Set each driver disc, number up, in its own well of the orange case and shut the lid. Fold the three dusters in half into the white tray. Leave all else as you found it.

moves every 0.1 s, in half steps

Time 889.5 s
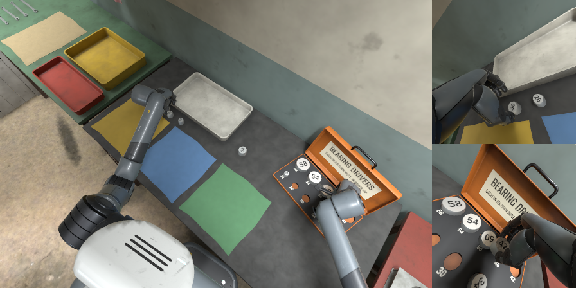C562 R613727313500600500573500569030t516524623i526571625m506570624r486543556e586676206 L445730421500600500463500407048t517486624i526421625m506421625r487460567e415705316

R556502439500504500500
R555502438500506500500
R549510446
R533524465
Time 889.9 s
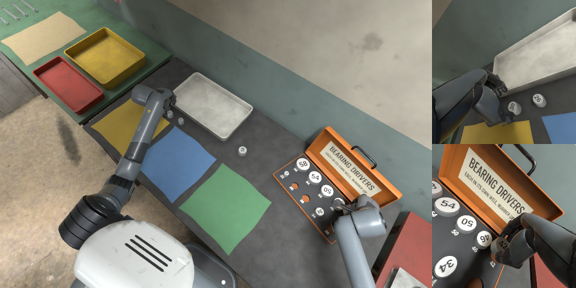C562 R624728301500600500575500567030t516524623i526571625m506570624r486543556e585671196 L445730421500600500463500407048t517486624i526421625m506421625r487460567e415705316

R518532481
R505526494
R501514498
R498504499t504522494
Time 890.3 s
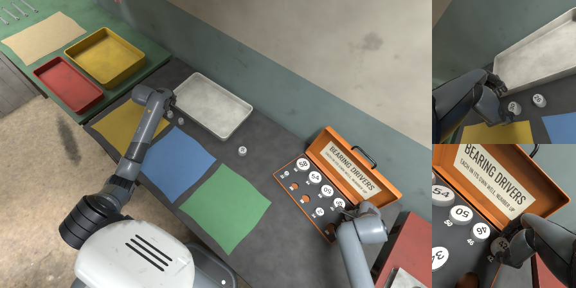C562 R627734298500600500575500566030t516524623i526571625m506570624r486543556e584673195 L445730421500600500463500407048t517486624i526421625m506421625r487460567e415705316

hold
hold
hold
R499500502
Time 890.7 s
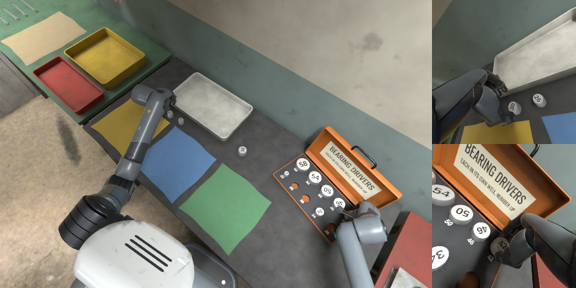C562 R627734298500600500575500566030t517524623i526571625m506570624r486543556e584673195 L445730421500600500464500407048t517486624i526421625m506421625r487460567e415705316

hold
R499500502
R500502500
R500504500
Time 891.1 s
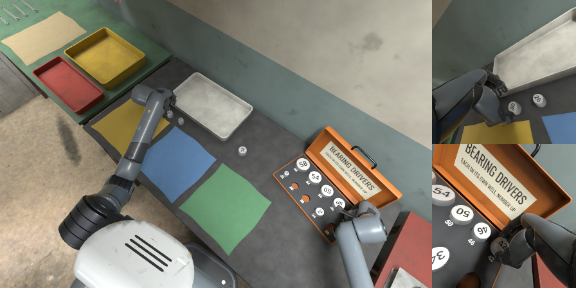C562 R627734298500600500575500566030t517524623i526571625m506570624r486543556e584673196 L445730421500600500464500407048t517486624i526421625m506421625r487460567e415705316

R500506500
R500504500
R500504500
R498504499
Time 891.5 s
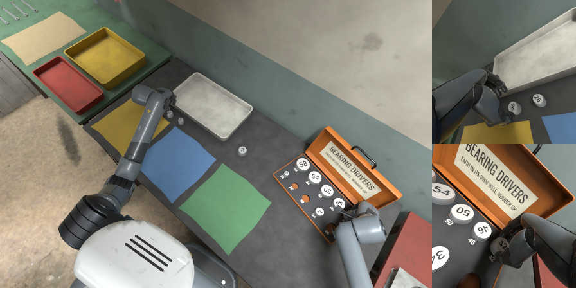C562 R627735298500600500575500566030t517524623i526571625m506570624r486543556e584674196 L445730421500600500463500407048t517486624i526421625m506421625r487460567e415705316

R498504499t501522494
R500504500
R500504500
R500504500
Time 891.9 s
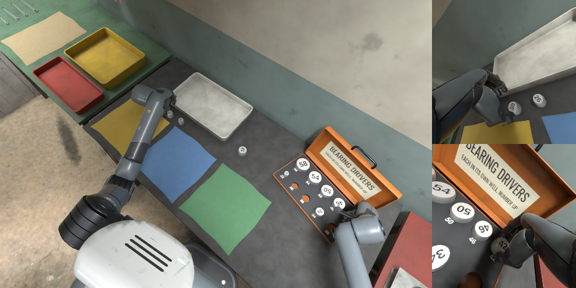C562 R627736298500600500575500566030t516524623i526571625m506570624r486543556e584674196 L445730421500600500463500407048t517486624i526421625m506421625r487460567e415705316

R500504500
R500504500
R500504500e502496501
R498506499
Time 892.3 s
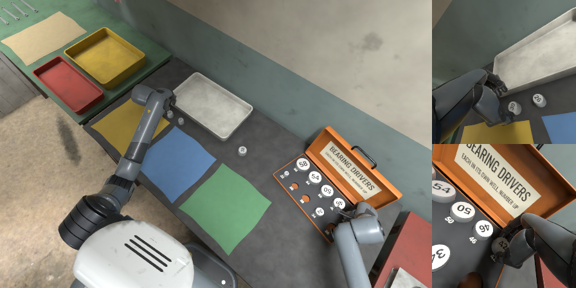C562 R627737298500600500575500566030t516524623i526571624m506570624r486543556e584674196 L445730421500600500463500407048t517486624i526421625m506421625r487460567e415705316

R500506500
R500500500
hold
hold
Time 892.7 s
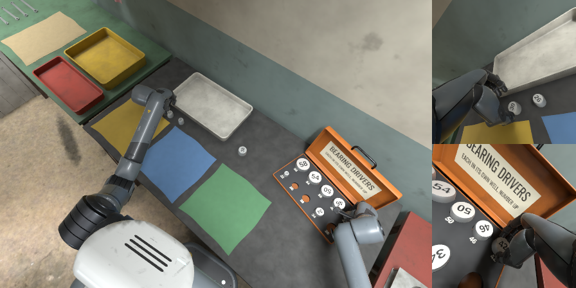C562 R627737298500600500575500566030t516524623i526571624m506570624r486543556e584674196 L445730421500600500463500407048t517486624i526421625m506421625r487460567e415705316

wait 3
Rt503519495i499490498m500492497
Rt501508498i500496499m500496499
Rt500499500i500501500m500501500
Ri500501500
Rt500499500i500502500m500502500
Rt500498500i500502500m500502500
Rt500495500i500504500m500505500r500500501
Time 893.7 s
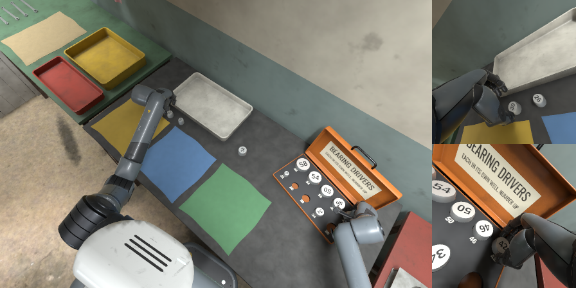C562 R627737298500600500575500566036t516521623i526574625m506572624r486543556e584674196 L445730421500600500463500407048t517486624i526421625m506421625r487460567e415705316

Rt500495500i500504500m500505500r500499505
Ri500502500m500503500r500497506
Rt501499500r500498507
Rr500499505
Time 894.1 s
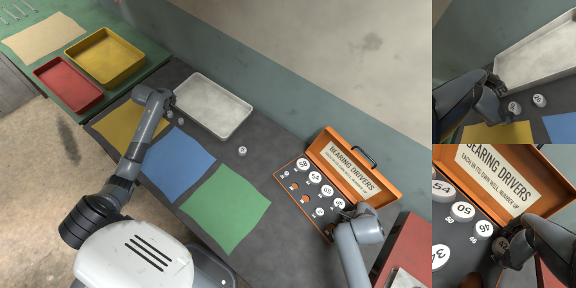C562 R627737298500600500575500566044t516516623i526577625m506577624r487540562e584674196 L445730421500600500463500407048t517486624i526421625m506421625r487460567e415705316

Rr500500504
Rr500500503
hold
hold
R500494500
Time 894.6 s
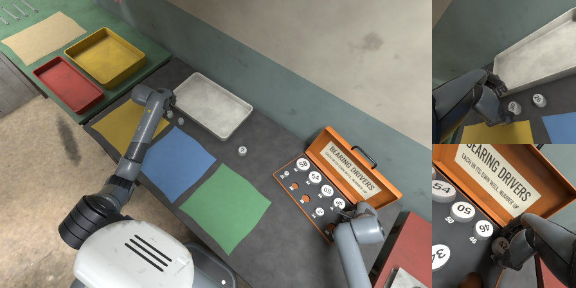C562 R627737298500600500575500566043t517517623i526577625m506577624r487540567e584674196 L445730421500600500463500407048t517486624i526421625m506421625r487460567e415705316

R500484500
R498468499
R494458501t500499500i500501500m500501500
R475460514
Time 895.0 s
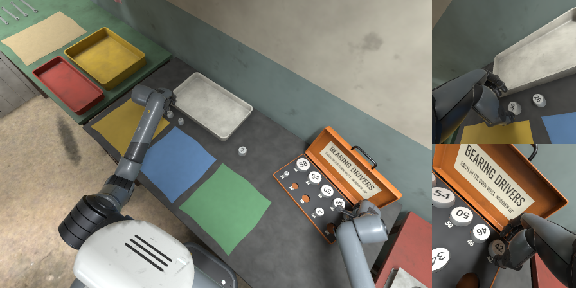C562 R626731298500600500575500567044t517517623i526577625m506577624r487540567e585671195 L445730421500600500463500407048t517486624i526421625m506421625r487460567e415705316

R453466528500498500500t500498500i500502500m500502500
R436480538500496500500
R431492541500496500500t500498500i500502500m500502500
R427498543500496500500
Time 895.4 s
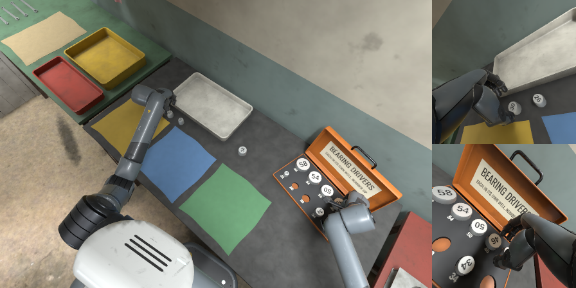C562 R614726306500600500573500568047t517515623i526578625m506579624r487540567e585674199 L445730421500600500463500407048t517486624i526421625m506421625r487460567e415705316

R428498544500496500500e499522536
R431500544500496500500t500499500i500501500m500501500
R433500545500496500500
R432500547500494500500
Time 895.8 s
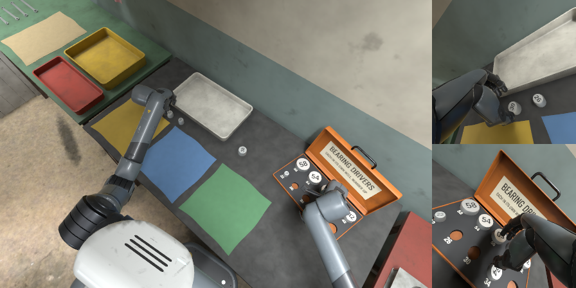C562 R598727316500600500571500570049t517514623i527580625m506580624r487540567e584679208 L445730421500600500464500407048t517486624i526421625m506421625r487460567e415705316

R433498548500492500500
R434498551500492500500
R434500551500492500500e490516555
R435498549500492500500e487514555
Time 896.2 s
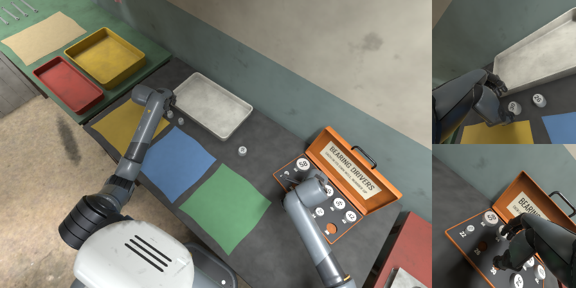C562 R584727327500600500567500574050t517514623i527580625m506580624r487540567e582684219 L445730421500600500464500407048t517486624i526421625m506421625r487460567e415705316

R435498549502494501500e485514555
R434500551502494501500
R436500550500494500500t500499500i500501500
R436498550500494500500
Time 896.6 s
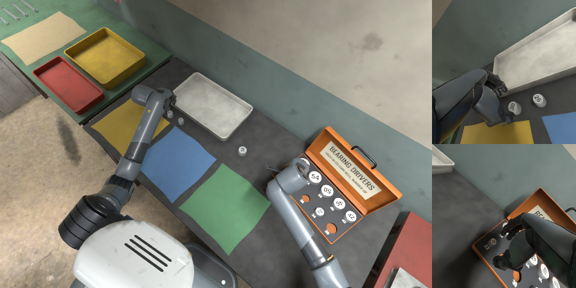C562 R570727338500600500564500577050t517514623i527580625m506580624r487540567e578687232 L445730421500600500464500407048t517486624i526421625m506421625r487460567e415705316

R435498549500492500500
R435500549500494500500
R435500549500494500500e473500557
R435498549503494500500e472496556
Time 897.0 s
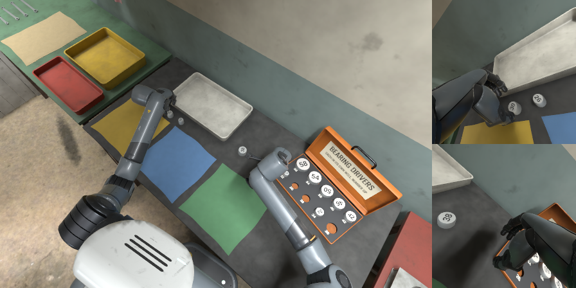C562 R556727349500600499560501580051t517513623i527581625m506580624r487540567e572688245 L445730421500600500464500407048t517486624i526421625m506421625r487460567e415705316

R435498552503492500500m500501500e467496555
R434498551500492500500e463496557
R435498549500494500500e460494555
R436500548500494500500e458492551
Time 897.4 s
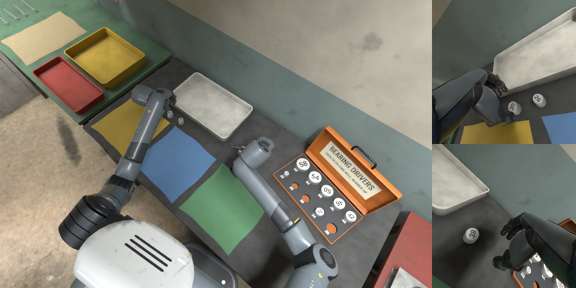C562 R542727360500600499556501583051t517513623i527581625m506581624r487540567e564687258 L445730421500600500464500407048t517486624i526421625m506421625r487460567e415705316

R438502549503494500500e458490548
R445520542503494500500
R459538532
R478548516500498500500
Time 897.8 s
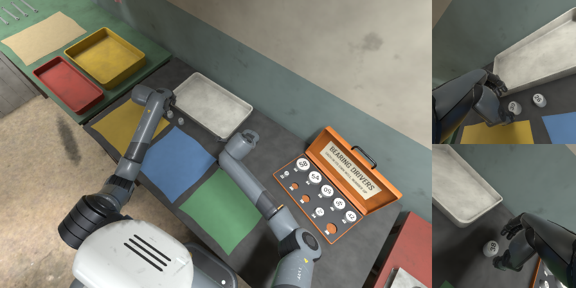C562 R530731370500600500553500585051t517513623i527581625m506581624r487540567e555686267 L445730421500600500464500407048t517486624i526421625m506421625r487460567e415705316

R494546505
R501536498
R501520498
R500510500
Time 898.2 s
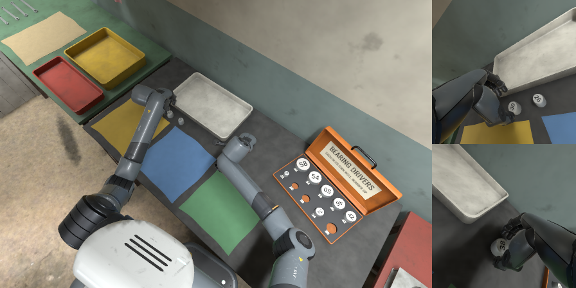C562 R529739371500600500553500585051t517513623i527581625m506581624r487540567e552688267 L445730421500600500463500407048t517486624i526421625m506421625r487460567e415705316

R500504500
hold
Rt500503500i500497500m500497500
Rt500509500i499492500m500492500
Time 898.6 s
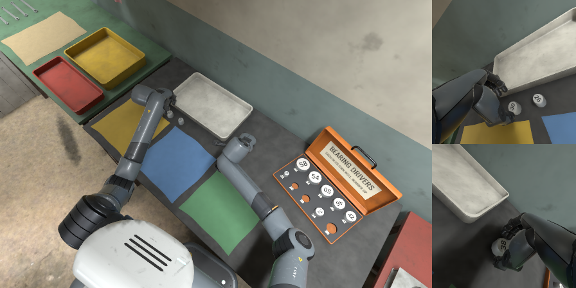C562 R529739371500600500553500585049t517514623i527579625m506580624r487540567e552688267 L445730421500600500463500407048t517486624i526421625m506421625r487460567e415705316

Rt500512500i499488500m500488500
Rt500511500i499488500m500488500
Rt500501500i500499500m500499500
Rt501507499i500497499m500498499r500500498
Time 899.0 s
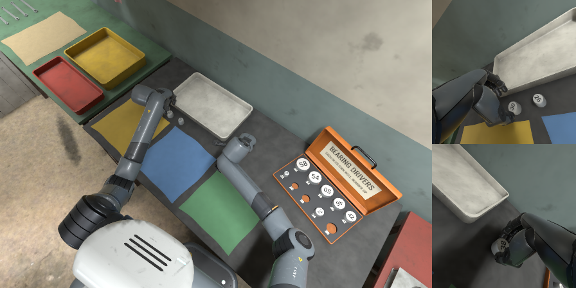C562 R529739371500600500553500585031t516523624i526570625m506570625r487540567e552688267 L445730421500600500463500407048t517486624i526421625m506421625r487460567e415705316

Rt502516496i500494498m500494497r500500497
Rt502522494i499490498m500490497
Rt502519494i499490498m500491497r500500497
Rt502520494i499487497m500489497r500500497
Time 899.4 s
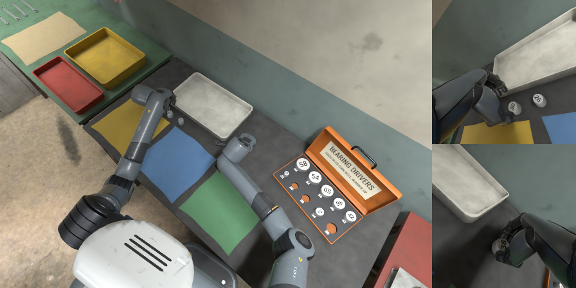C562 R529739371500600500553500585027t517527623i526570624m506570624r487540563e552688267 L445730421500600500463500407048t517486624i526421625m506421625r487460567e415705316

hold
Rr500500497
hold
hold
R500492500t502521494r500501497
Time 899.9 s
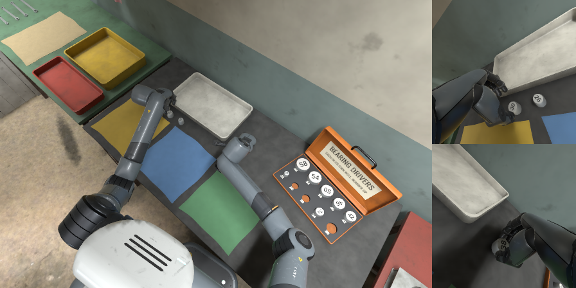C562 R529739371500600500553500585026t517526623i526569624m506569624r487540560e552688267 L445730421500600500463500407048t517486624i526421625m506421625r487460567e415705316

R500484500
R501470498
R504456495
R515448483500502500500r500501499e527490493
